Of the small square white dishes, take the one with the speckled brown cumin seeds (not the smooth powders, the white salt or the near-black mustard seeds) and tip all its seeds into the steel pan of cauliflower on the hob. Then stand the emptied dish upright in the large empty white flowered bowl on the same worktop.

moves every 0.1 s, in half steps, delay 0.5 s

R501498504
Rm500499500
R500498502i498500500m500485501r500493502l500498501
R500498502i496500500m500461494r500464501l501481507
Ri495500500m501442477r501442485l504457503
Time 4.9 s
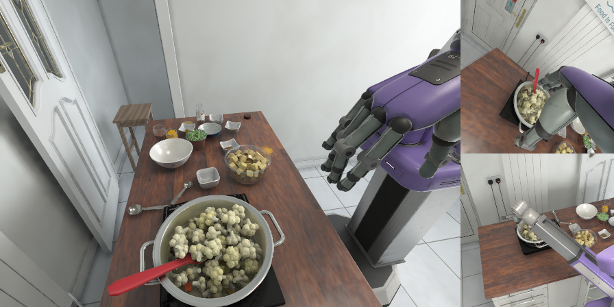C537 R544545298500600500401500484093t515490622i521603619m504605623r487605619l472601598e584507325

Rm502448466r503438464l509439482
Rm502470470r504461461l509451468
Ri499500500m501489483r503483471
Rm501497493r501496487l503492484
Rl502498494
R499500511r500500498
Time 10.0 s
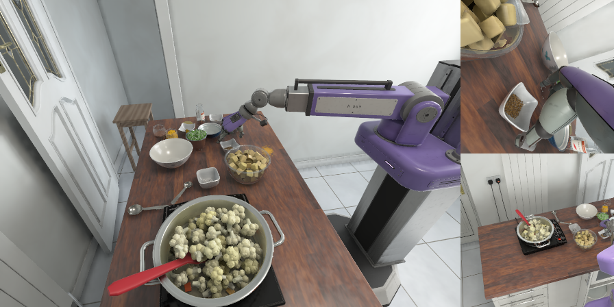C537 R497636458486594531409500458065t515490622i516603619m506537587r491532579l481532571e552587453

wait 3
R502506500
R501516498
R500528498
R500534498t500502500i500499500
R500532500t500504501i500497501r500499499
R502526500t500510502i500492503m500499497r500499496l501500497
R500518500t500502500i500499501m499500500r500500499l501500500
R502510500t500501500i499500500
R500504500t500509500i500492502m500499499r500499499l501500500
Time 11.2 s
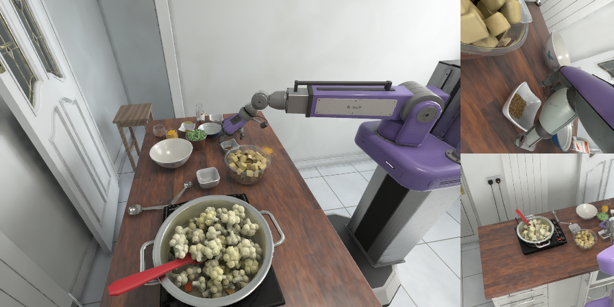C537 R497640458486594531409500458065t515490622i516603619m506537587r491532579l481532571e553590453

Rt500499499i500499500m500500501r500500501l500500501
Rt500503500i500495501m501500500r500500499l501500500
R502498501t500496499m500501501r500500501l500501501
Rt500502499i500494501
Rt500505499i500493501
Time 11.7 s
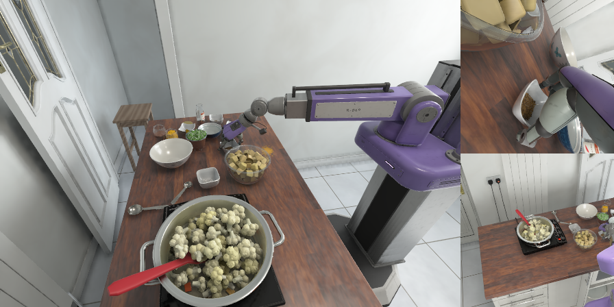C537 R497646458486594531409500458058t515495623i516599620m506536586r491532577l482532570e552595453

Rt500509500
Rt500511500i500495501
Rt500503500i500488501r500500499l501500500
Rt501510500i501478500m500499497r500499497l501499498
Rt501518500i502470499m500498496r500499496l501499496
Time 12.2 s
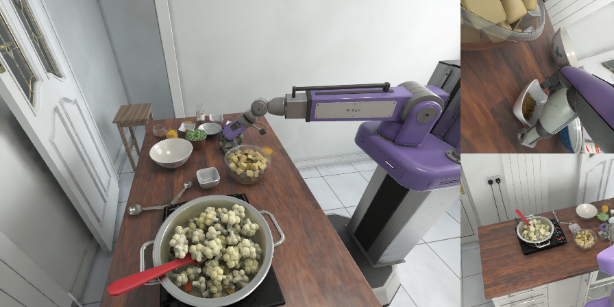C537 R497646458486594531409500458052t515498622i515593621m506536586r491531578l482532570e552595453

Rt501523499i502472498m500498496r500499496l502499496
Rt501525498i502475498m501498496r500499496l502500496
Rt501524498m501498496r500499496l502500496
Ri502477498m500499496r500499496l501499496
Rm500499496r500499496l501499496
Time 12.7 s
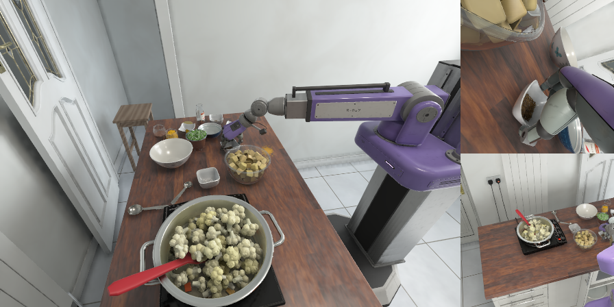C537 R497646458486594531409500458044t515502622i515586622m506536586r492531578l482532570e552595453

Rm500499496r500499496l500499496
Rm500499496r500499496
R500496500m500499496r500499496l500500497
R500488500m500499496r500500496
R502476500
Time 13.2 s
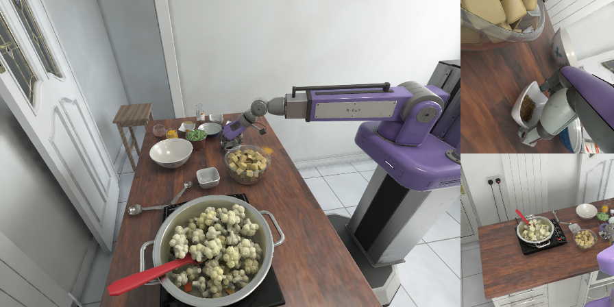C537 R497646458486594531409500458043t515501622i515583623m507533579r492529572l484531563e552595453

R501460498m500500497r500500497
R501444489
R500428482
R500418465
R500412449
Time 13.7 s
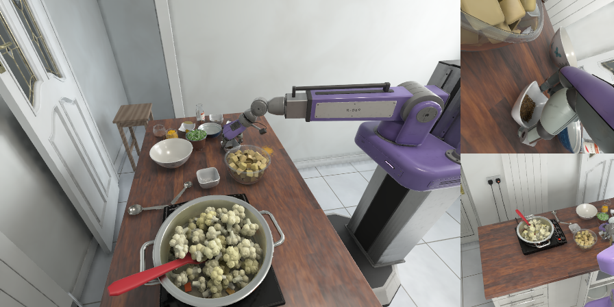C537 R497645458486594531409500458042t516501622i516583623m507532573r492528567l483530558e552594453

R500412432500502500500
R498418418
R496430408500502500500
R496440402500504500500
R495448396t500524498r500501498
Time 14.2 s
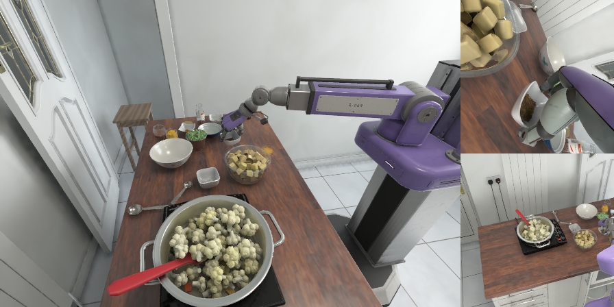C537 R497631454486594531409500458042t516501622i516583623m507532570r492528565l483531557e552582449

R496454392498502500500
R495460390498502500500
R497466387498504500500
R496470386
R496474386500502500500
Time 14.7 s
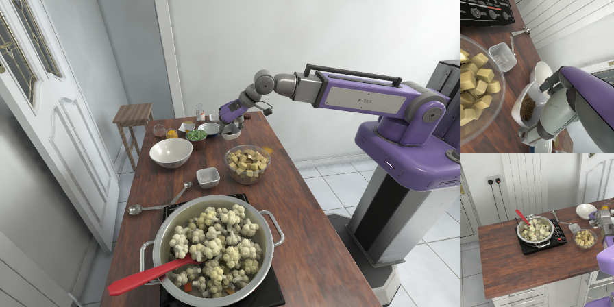C537 R496611433486594532408500460042t516501622i516583623m507532570r492528565l483531557e552567431

R497478387500502500500
R496480386500504500500
R497482387498504500500
R495484388496502501500
R495486388491500498500
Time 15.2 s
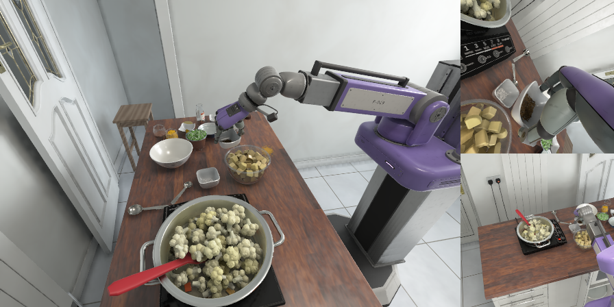C537 R494602404487594532407500463042t515501622i516583623m507532570r492529565l483531557e549559407

R495488388482500494500
R495490388473500490500
R496492392468500489500
R494492392464500488500
R494494394462500487500
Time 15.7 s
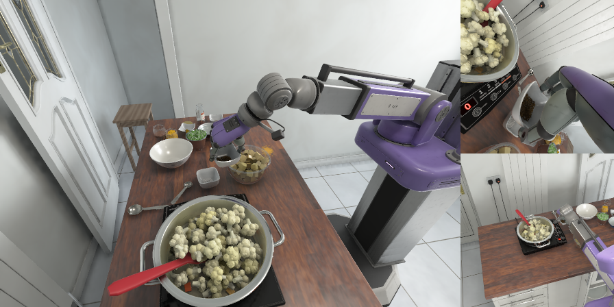C537 R493597374488594532406500466042t515501622i516583623m507532570r492529565l483531557e546554382

R495494396460500487500
R494496402462500487500
R495496415464498488500
R495498431468498489500
R498498451476500494500
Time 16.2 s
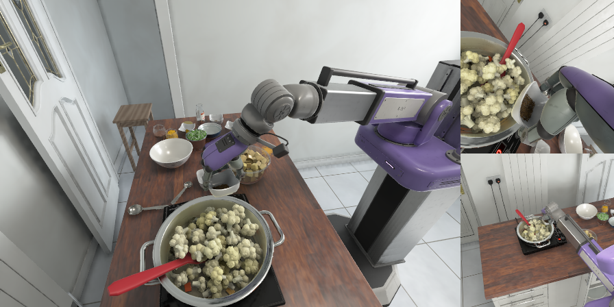C537 R492596344496599512406500466042t515501622i516583623m507532570r492529565l483531557e540551364

R499498471484500496500
R501496487489500499500
R500496498
hold
hold
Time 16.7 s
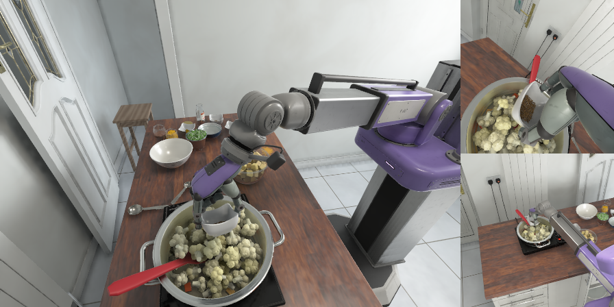C537 R490595319507598482406500466042t515501622i516583623m507532570r492529565l483531557e533552355

hold
hold
hold
R503496505
hold
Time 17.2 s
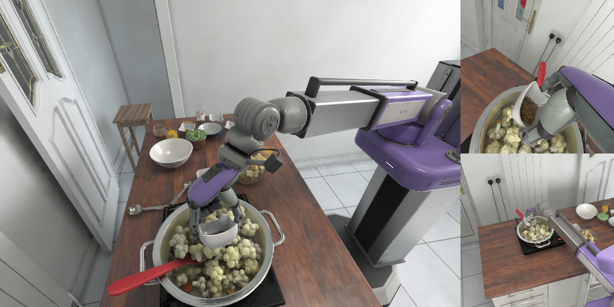C537 R490595314509596474406500466042t515501622i516583623m507532570r492529565l483531557e532553353

hold
Rt502524499
hold
hold
R501496504495500497500
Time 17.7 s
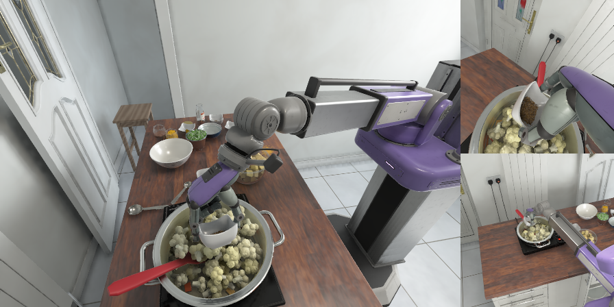C537 R490595314509596474406499466042t515501622i516583623m507532570r492529565l483531557e532553354

R500494506491500496500
R498494509484500494500
R499494511475500492500
R499496513468500487500
R498498517464500486500
R498500515464500486500
R498502517464500486500
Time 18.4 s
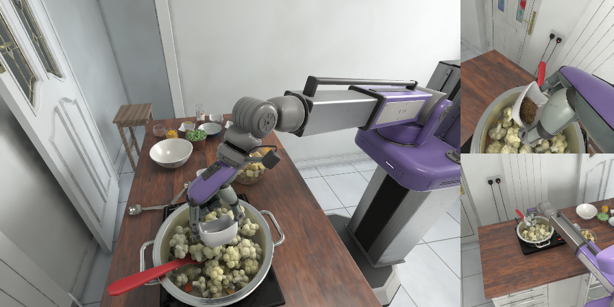C537 R490595315511595470406500466042t515500622i516583623m507532570r492529565l483531557e531553355

R498502517464500486500
R496504517462500487500
R496504517464500488500
R496504517464500488500
R496504517464500486500
